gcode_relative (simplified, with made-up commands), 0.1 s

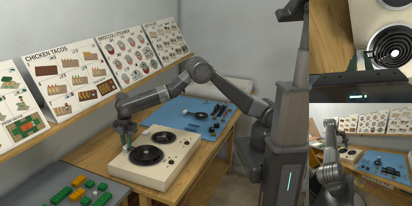R 33 696 96, 0 0 -100, -51 -86 0, 21. Base. Camera -1192 588 830, 92 -3 -39, -4 -100 -3

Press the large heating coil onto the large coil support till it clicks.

G91 G1 X0.0 Y0.0 Z0.0 A0.0 B0.0 C0.0 S0.0
